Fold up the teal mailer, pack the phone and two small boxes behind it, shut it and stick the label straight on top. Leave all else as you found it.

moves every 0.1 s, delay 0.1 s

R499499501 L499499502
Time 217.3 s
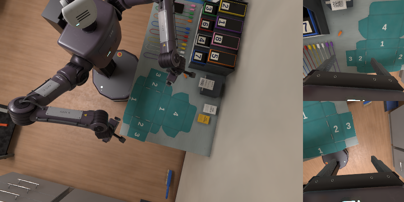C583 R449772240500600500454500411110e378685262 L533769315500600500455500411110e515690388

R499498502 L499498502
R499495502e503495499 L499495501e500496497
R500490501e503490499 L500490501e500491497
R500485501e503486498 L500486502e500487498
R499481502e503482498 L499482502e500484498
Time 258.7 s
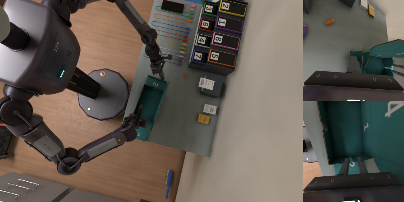C583 R489799255524597510591481464026e412712208 L520797317532575442470450418000e453717412

L491491481506498492540
L492494484506497492540
L493497486505497492539
L493500487503498492500
R496506499 L493501486502498492500
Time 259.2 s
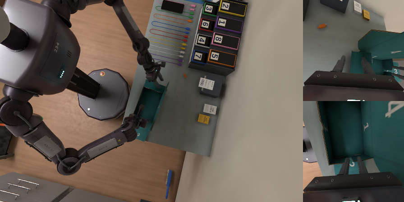C583 R490800255524597510591481464025e412712208 L516794308545575451468463413057e451721409

L493504485503498492500e500509488
L493506484505498492500
L494511486510499492500
L495515489515500493496
L496516493518500494500
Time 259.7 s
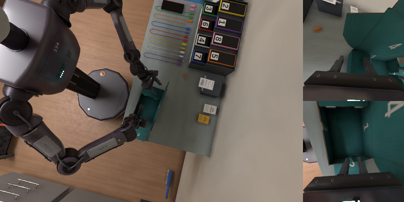C583 R489800255524597510591481464025e412712208 L514797301558572461466478408060e451726402

L498516498520500494500
L500514502519500493500
L501511503517500494500
L501507504511500497485
L501503503504500499463
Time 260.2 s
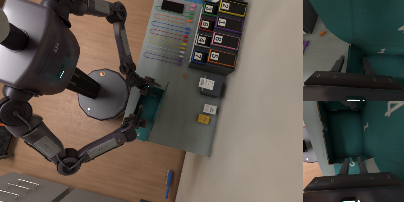C583 R489800254524597510591481464025e412712208 L513805300566574485465512407050e456729389

L502501505
L501501504499500500490
L501502504500499500490
L501502504501499499490
L502503505501499499490
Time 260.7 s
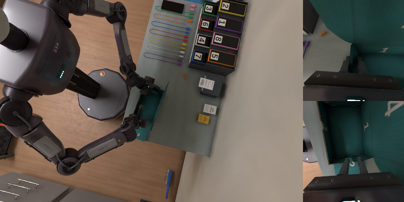C583 R489800254524597510591481464025e412712208 L513805301566574485465513407023e456729389

L502503506501500500490
hold
L502504505503499500490
L502508505
L502512505
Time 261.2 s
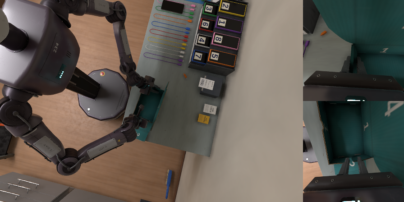C583 R489800254524597510591481464025e412712208 L513805301566573484465511407018e456729389

L502516505e503501493
L502519505e502501492
L501521505
L501524505
L500520504
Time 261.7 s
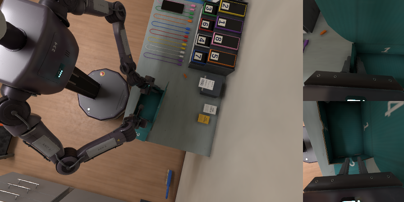C583 R489800254524597509591481464025e412712208 L514808302566573484465511407015e456729388

L500515502
hold
L500513502503500499494
L500512502503500499504
hold
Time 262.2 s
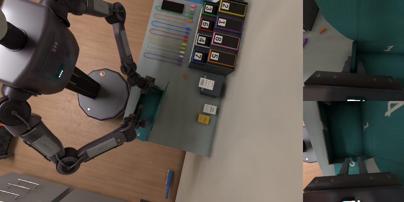C583 R489800254524597509591481464025e412712208 L514809302566574485465511407014e456730388

L500512502
hold
hold
hold
L500500500500500500500
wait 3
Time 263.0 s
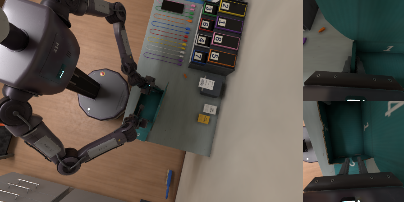C583 R489800254523597510592482464025e412712208 L514809302565575484465510407013e455730389

L499499500500500500500
hold
hold
hold
hold
R497492499501501501500 L500506501500500498510
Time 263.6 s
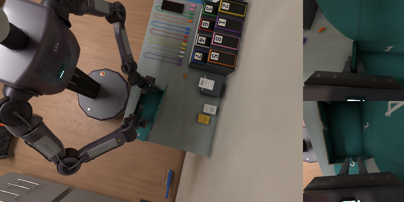C583 R489800254523597510592482464025e412712208 L514809302564575483465509407012e455730389

R496481497502505501496 L500512501496500500500
R495482489505513500500 L499511501492500502500
R493492479508522500491 L499511501491500502500
R492499473510526500500
R491500472511527500488 L500509503499500498488
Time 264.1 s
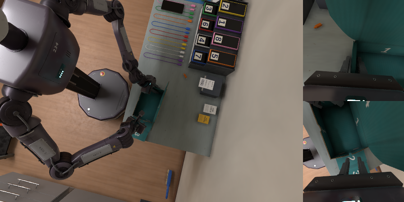C583 R486793248525596513580487441017e407710204 L513810301561575475466496406022e453730392

R491501473511527500500 L500507504503500497500
R491501473510527500497 L500506504506500496500
R491500474510527500500 L500505503
R491500473510527500500 L500505503501500496500
R490501473510527500500 L500505502500500497497
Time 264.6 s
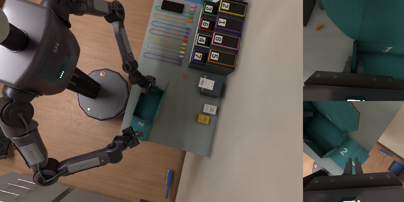C583 R481794232533593517539503408008e391709198 L514810302562576480466503406011e453730391

R491503474511527500492 L500505502
R495508477511526500500 L500505502500501497495
R499515481512526500500e492503501
R505526488513525500500 L500505502500500497500
R509529495511519499500
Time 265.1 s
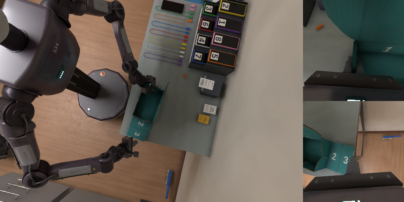C583 R479799219542589518489524404000e381708196 L514810302562576479465502406009e454730391

R506516501505509499500
R501503501
hold
hold
R500499501500500500500 L500500501500500500500
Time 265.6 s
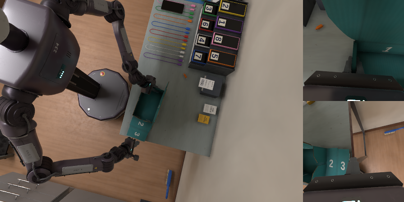C583 R481806218545587519478531408000e382712199 L514810302562576479465502406009e453730391

hold
hold
hold
hold
R499501501500501500500 L500500501
R502508500502504500500 L501502500501500497500
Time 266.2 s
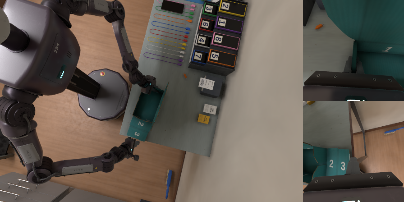C583 R481806218545587519477531408000e382712199 L514810301561576479465502406009e453730391

R504514499504508500500 L502505500501500495500
R504514500505508499500
R504510500503505499500
R505505506501502500500
R505500512501501500500
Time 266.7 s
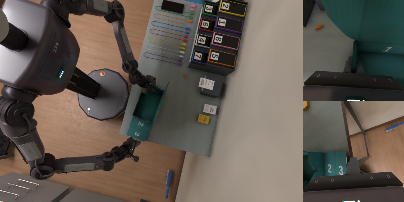C583 R483811218547586519468537413000e383716202 L514810301562576479465502406009e453730391

R504491513505502496500
R503483512508502491500
R504483515508502490500
R505487517506503492500
R507490518502502495500
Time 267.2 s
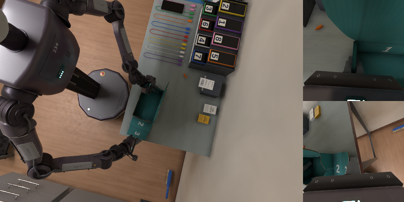C583 R485806224556579525469548418000e379717202 L514810301562576479465502406009e454730391

R507491521500501497500
R507489522
R507487522500501499516
R508485525498500499500
R508486524496500500536
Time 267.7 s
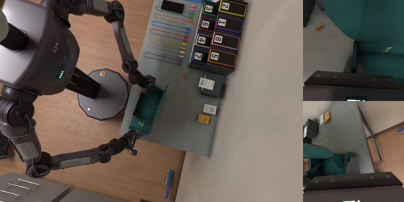C583 R489800233562575524469551420000e377718203 L514810301562575479465502406009e454730391

R507488522493501499500
R506491519491502498536e505504504
R504494516490503498500
R504497514491503497513
R504500515492502496500
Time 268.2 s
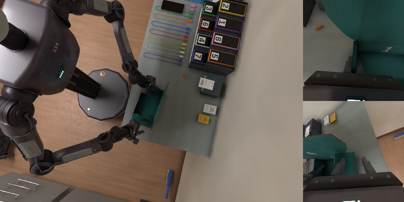C583 R492794243564576512468540414054e379720206 L514810301562576479465502406009e454730391

R504502514493502496500
R505504515493502496500
R505506516491502497500
R504511515487501501500
R503515511484500505496
